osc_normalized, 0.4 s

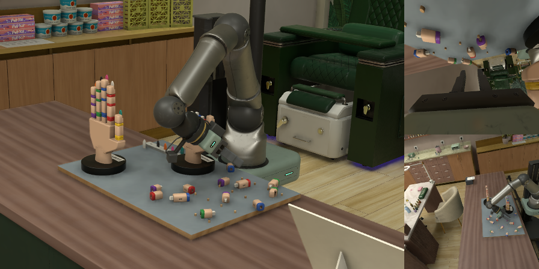R 336 -360 95, 32 72 -61, -92 39 -1, 27. Base. Camera 1429 -1541 670, -68 66 -30, 69 72 3

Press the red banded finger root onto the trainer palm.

[0.034, 0.057, -0.209, -0.046, 0.033, 0.266, 0.50, 0.000, 0.000, 0.000]
